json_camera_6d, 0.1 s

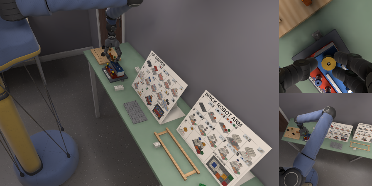R -208 -268 1702, -3 76 65, 98 14 -12, 27, tips 0 -25 176, 15 24 178, -15 24 178. Base. Camera 1004, 4 -76 -65
{"arm": {"position": [-0.208, -0.268, 1.702], "rotation": [0.185, -0.630, 0.754, 0.982, 0.143, -0.122], "gripper": 0.027, "thumb": [0.000, -0.025, 0.176], "index": [0.015, 0.024, 0.178], "middle": [-0.015, 0.024, 0.178]}, "base": [0.000, 0.000, 0.000]}

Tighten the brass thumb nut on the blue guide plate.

{"arm": {"position": [-0.207, -0.269, 1.702], "rotation": [0.186, -0.630, 0.754, 0.982, 0.143, -0.122], "gripper": 0.025, "thumb": [0.000, -0.023, 0.176], "index": [0.015, 0.021, 0.178], "middle": [-0.015, 0.021, 0.178]}, "base": [0.000, 0.000, 0.000]}
